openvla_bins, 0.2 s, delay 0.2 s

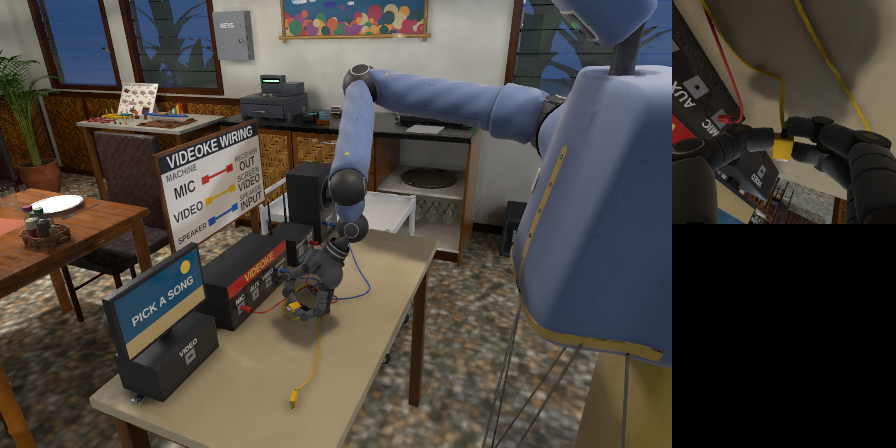R -103 217 1143, -54 80 26, 66 60 -45, 12, tips 0 -20 158, 15 10 159, -15 18 160. Base. Camera 747, -3 -91 -42

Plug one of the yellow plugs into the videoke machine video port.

126 120 151 110 173 129 0 128 128 128 128 128 128 128 128 128 128 128 128
